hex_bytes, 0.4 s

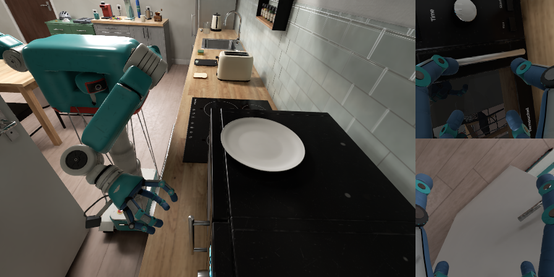R -1110 252 552, 0 100 0, 100 0 -1, 126, tips 0 -73 123, 72 0 123, 0 72 123, -72 0 123. L -88 417 226, 84 43 -33, -55 64 -54, 74, tips 0 44 123, 44 0 123, 0 -43 123, -44 0 123. Camera 1510, 3 64 77, 100 -4 0

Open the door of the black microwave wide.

80080080080080080000080080080080080080080080080080080080082A80687682182C7F17848007C17FF7C38007FC80083D7FC83D8007FC
